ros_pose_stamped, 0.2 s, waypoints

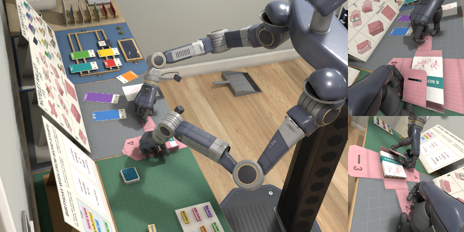R 548 -189 799, 6 11 -99, 44 89 13, 18, tips 17 24 106, 17 70 108, 6 43 74, -10 40 66, -21 39 60. L 539 -1 804, -24 -4 -97, -77 62 17, 32, tips 16 -14 108, 16 -79 109, 6 -43 75, -10 -40 66, -21 -39 60. Base. Camera 744 1200 2055, -16 -73 -66, -98 17 5
right_pose: {position: {x: 0.5484, y: -0.1887, z: 0.7986}, orientation: {x: 0.228, y: 0.972, z: 0.061, w: 0.015}}
right_gripper: {position: 0.0181}
right_thumb: {thumb_x: 0.0173, thumb_y: 0.0236, thumb_z: 0.1064}
right_index: {index_x: 0.0168, index_y: 0.0699, index_z: 0.1079}
right_middle: {middle_x: 0.0061, middle_y: 0.0434, middle_z: 0.0745}
right_ring: {ring_x: -0.0098, ring_y: 0.0405, ring_z: 0.0661}
right_little: {little_x: -0.0214, little_y: 0.0394, little_z: 0.0598}
left_pose: {position: {x: 0.5389, y: -0.0006, z: 0.8041}, orientation: {x: 0.433, y: -0.893, z: -0.036, w: 0.116}}
left_gripper: {position: 0.0324}
left_thumb: {thumb_x: 0.0156, thumb_y: -0.0139, thumb_z: 0.1082}
left_index: {index_x: 0.0155, index_y: -0.0792, index_z: 0.1088}
left_middle: {middle_x: 0.0061, middle_y: -0.0435, middle_z: 0.0747}
left_ring: {ring_x: -0.0100, ring_y: -0.0401, ring_z: 0.0664}
left_little: {little_x: -0.0209, little_y: -0.0387, little_z: 0.0596}
base: {forward: 0.0000, left: 0.0000, turn_left: 0.000}

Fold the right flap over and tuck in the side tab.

right_pose: {position: {x: 0.5497, y: -0.1878, z: 0.8008}, orientation: {x: 0.227, y: 0.972, z: 0.062, w: 0.014}}
right_gripper: {position: 0.0180}
right_thumb: {thumb_x: 0.0163, thumb_y: 0.0246, thumb_z: 0.1074}
right_index: {index_x: 0.0172, index_y: 0.0699, index_z: 0.1071}
right_middle: {middle_x: 0.0064, middle_y: 0.0433, middle_z: 0.0743}
right_ring: {ring_x: -0.0098, ring_y: 0.0405, ring_z: 0.0662}
right_little: {little_x: -0.0212, little_y: 0.0394, little_z: 0.0598}
left_pose: {position: {x: 0.5378, y: -0.0002, z: 0.7981}, orientation: {x: 0.433, y: -0.892, z: -0.044, w: 0.120}}
left_gripper: {position: 0.0350}
left_thumb: {thumb_x: 0.0162, thumb_y: -0.0147, thumb_z: 0.1084}
left_index: {index_x: 0.0136, index_y: -0.0861, index_z: 0.1115}
left_middle: {middle_x: 0.0061, middle_y: -0.0434, middle_z: 0.0747}
left_ring: {ring_x: -0.0101, ring_y: -0.0405, ring_z: 0.0664}
left_little: {little_x: -0.0210, little_y: -0.0394, little_z: 0.0590}
base: {forward: -0.0001, left: 0.0001, turn_left: 0.000}
